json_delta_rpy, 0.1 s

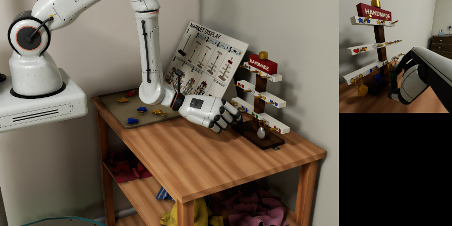R 656 -212 59, 72 -3 -69, 29 -90 34, 12, tips 24 42 155, 25 87 157, 9 63 91, -15 59 82, -31 59 74. Camera -146 -1335 726, 41 81 -42, 89 -45 -1

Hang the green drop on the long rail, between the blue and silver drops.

{"arm": {"position": {"x": 5.3, "y": -9.8, "z": -2.0}, "rotation": {"roll": 1.8, "pitch": -1.8, "yaw": -3.4}, "grip": 0.00}}
